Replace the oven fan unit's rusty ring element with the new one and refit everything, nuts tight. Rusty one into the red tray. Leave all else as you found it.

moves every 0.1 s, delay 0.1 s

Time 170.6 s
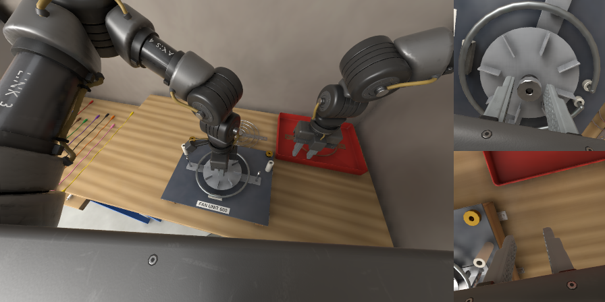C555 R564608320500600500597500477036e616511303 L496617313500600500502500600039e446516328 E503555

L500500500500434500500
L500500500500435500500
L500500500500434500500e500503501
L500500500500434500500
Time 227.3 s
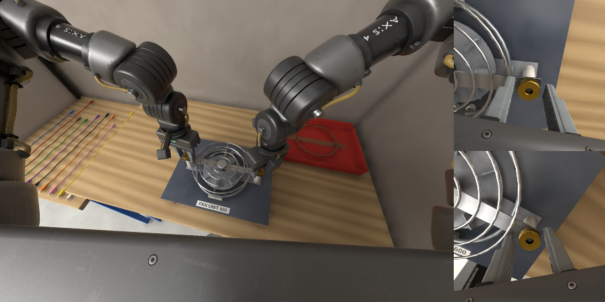C555 R527610305500600500582500557037e577506316 L466610320500600500403500526038e411515325 E503555

R500500500500434500500 L500500500500434500500
R500500499500434500500e501501500 L500500500500434500500e500500500
R500500499500434500500 L500500500500434500500
R500499500500435500500 L500500500500435500500
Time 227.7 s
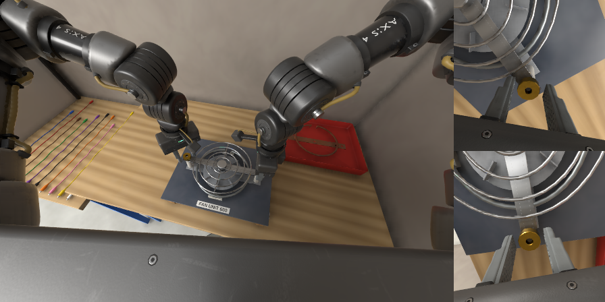C555 R527610305500600500506500600037e577506316 L466610320500600500420500441038e411516325 E503555

R500500500500435500500e501501501 L500500499500435500500e500499500
R500500500500434500500 L500500500500434500500
R500500500500435500500e500500500 L500499500500435500500
R500500500500435500500 L500500499500435500500
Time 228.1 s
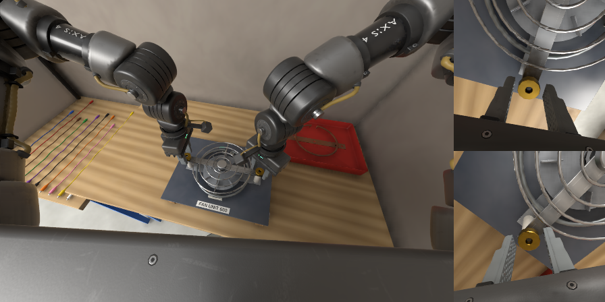C555 R527610305500600500427500568037e577507317 L466610320500600500495500400038e411516325 E503555

R500500500500434500500e500500500 L500500499500434500500e500499500
R500500500500438500479 L500500500500438500479
R500500500500458500500 L500499500500458500500
L500500500
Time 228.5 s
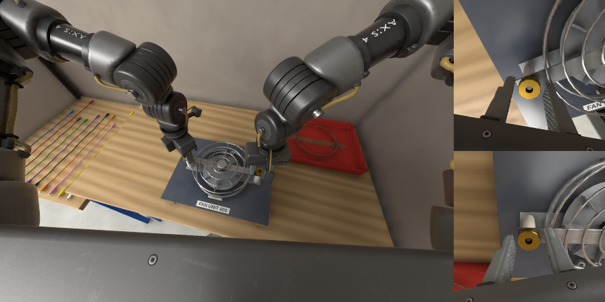C555 R527610305500600500400500490030e577507317 L466610320500600500571500430032e411516325 E503555

hold
R500500500500500500500
hold
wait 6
R500501500500525500500 L500500500500524500500
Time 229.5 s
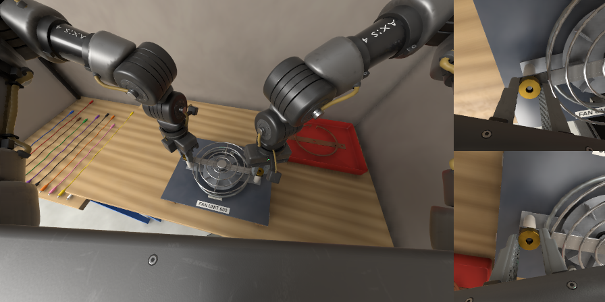C555 R527610305500600500401500483027e577507317 L466610320500600500576500435027e411516325 E503555

R500501500500549500500e499498499 L500500500500549500500e500499500
R500501500500565500500 L500500500500565500500
R500501500500565500500 L500500500500565500500
R500501500500566500500e499499500 L501500499500565500500e501499500
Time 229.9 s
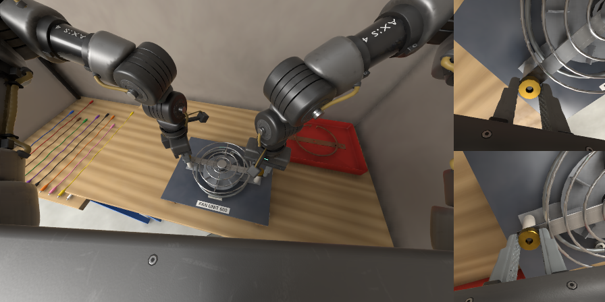C555 R527610305500600500411500545027e577507317 L465610320500600500523500403027e410516325 E503555

R500501500500566500500 L501500499500566500500
R499501500500566500500 L501500499500566500500
R499501500500565500500e499499500 L501500499500566500500e501499500
R499501500500567500500 L500500498500566500500
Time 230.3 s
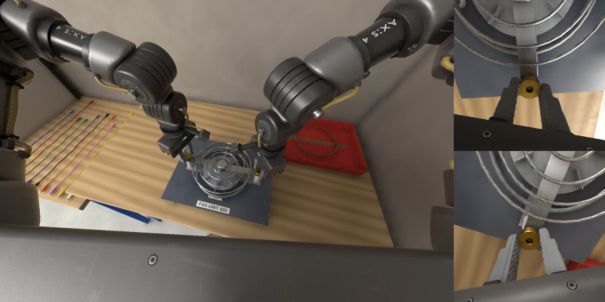C555 R527610305500600500478500598027e577507317 L466610320500600500439500420027e410516325 E503555

R499501500500566500500 L500500498500566500500
R499501500500566500500e499499499 L500500498500566500500e501499500
R500501500500566500500 L500500498500566500500
R500501500500566500500 L500500498500566501500
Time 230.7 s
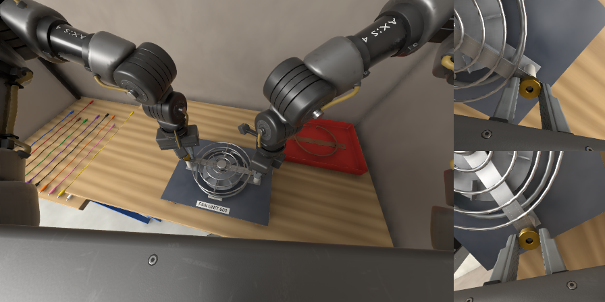C555 R527610305500600500562500578027e577506316 L466610320500600501400500497027e410516325 E503555

R500501500500566500500e499499500 L499500498499566501500e501500500
R500501500500566500500 L499500498499566501500
R500501500500566500500 L499500498500566501500
R500501500500565500500e498499499 L498500498500565501500e501499500
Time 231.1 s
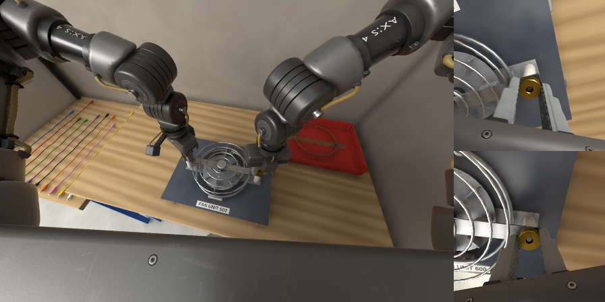C555 R527610305500600500600500501027e576505316 L466611320500600500435500576027e411516325 E503555

R500501500500566500500 L498500498500566501500
R500501500500566500500 L498500498500566501500
R500501500500566500500 L498500499500566501500e501498499
R500501500500566500500e497498499 L498500499500565501500
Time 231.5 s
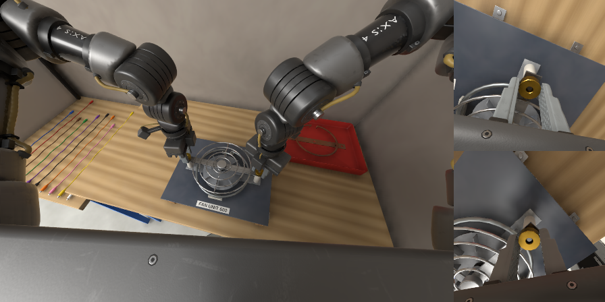C555 R527610305500600500564500423027e576505316 L466611320501600500518500598027e410516325 E503555

R500501500500567499500 L498500499500566501500
R500501500500566499500 L499500499500566501500
R500500500500562500500 L499500499500562500500
R500500500500542500500 L499500499500542500500e500499499
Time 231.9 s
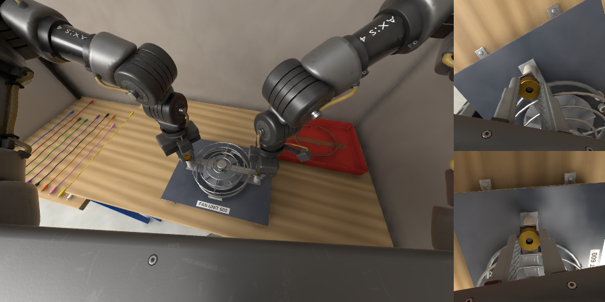C555 R527610305501600500481500402026e575505316 L466611320500600500588500548025e411516325 E503555

R500500500500519500500
R499500500500505500500
hold
hold
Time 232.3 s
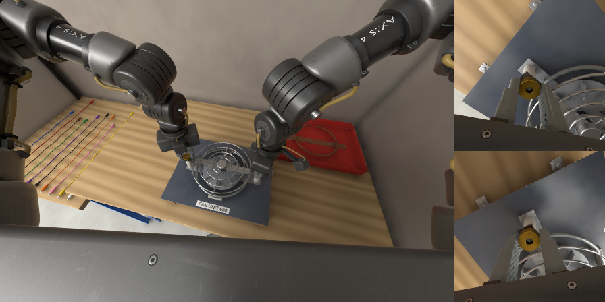C555 R527610305500600500457500410027e575505316 L466611320500600500597499526026e410515325 E503555

R500500500500524500500e499497498
R500500500500543500500
R500500500500538500500
hold
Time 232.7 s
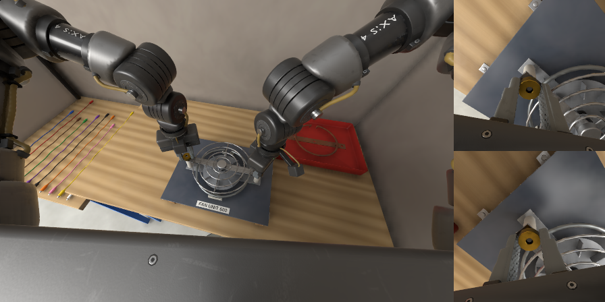C555 R527610305500600500428500430026e575504315 L466610320500600500597500526026e410515325 E503555

hold
hold
R500500500500500500515 L499500499500502500515
hold
hold
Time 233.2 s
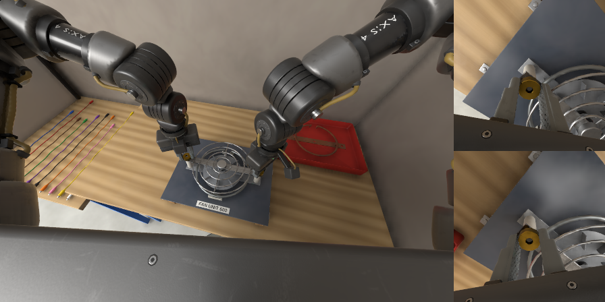C555 R527610305500600500424500435028e575504315 L466610320500600500597500525030e410515325 E503555

L500500500
hold
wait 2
R503491500 L498491501500499500500
R507482501500500500540 L494481503500498500540
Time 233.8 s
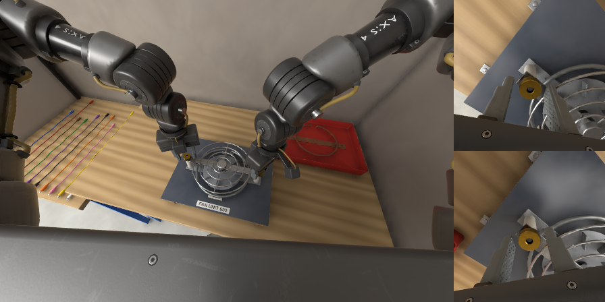C555 R527610305500600500424500435040e576504316 L466611320500600500597500524041e410515325 E503555

R520474502501500500540 L484472510500495500540
R533473502500500500540e540479478 L473471517500492501540
R542474504500500500540 L466472523500489500540
R542476505500500500537 L464476524500489500540e469486477
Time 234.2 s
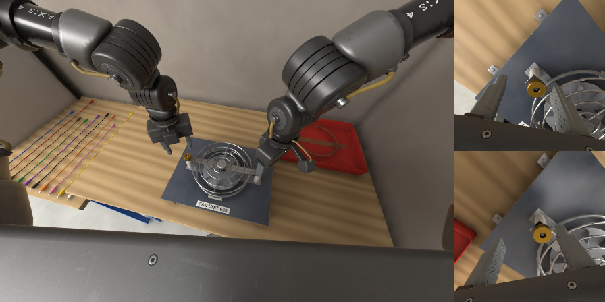C555 R534602306500600500424500435073e586498310 L460602323500600500596500530065e403510320 E503555

R535481504 L470482520500491500531e478483478
R525486503 L478487514500493500500e487486484
R514493501 L488493507
hold
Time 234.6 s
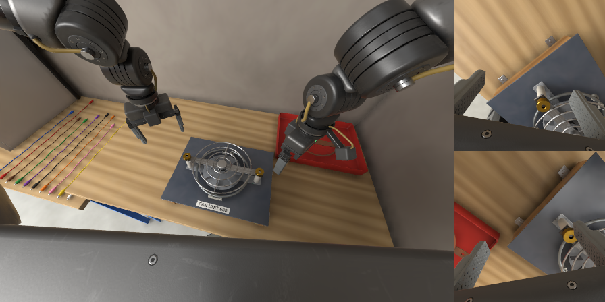C555 R548594307500600500424500435110e602494300 L448594331501600500591499541110e393504311 E503555

L499500501500500501500
hold
hold
hold
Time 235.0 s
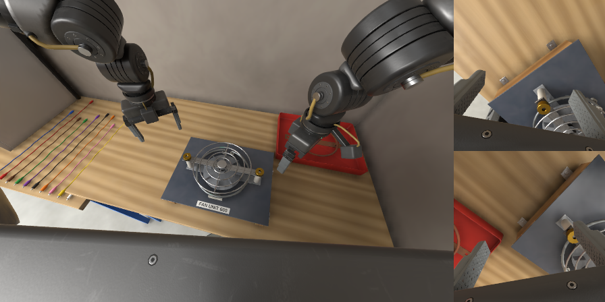C555 R549593308500600500424500435110e603493299 L447593332500600500590500543110e393504311 E503555

hold
hold
hold
hold
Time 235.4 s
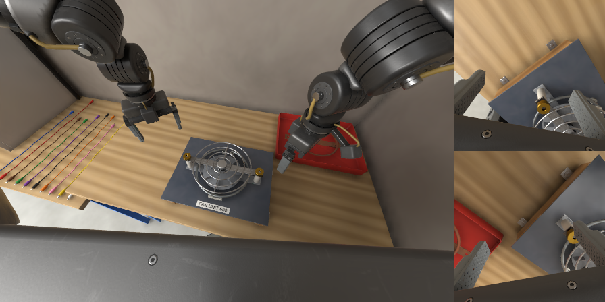C555 R549593308500600500424500435110e603493300 L447593332500600500590500543110e393504311 E503555

hold
hold
hold
hold
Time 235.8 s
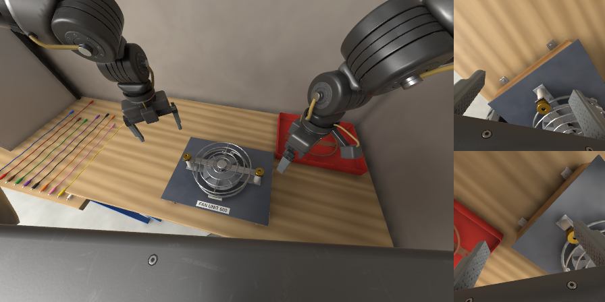C555 R549593308500600500424500435110e603493300 L447593332500600500590500543110e393504311 E503555

hold
hold
hold
hold
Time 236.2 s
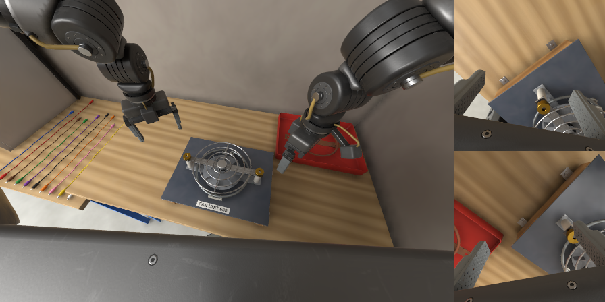C555 R549593308500600500424500435110e603493300 L447593332500600500590500543110e393504311 E503555

done
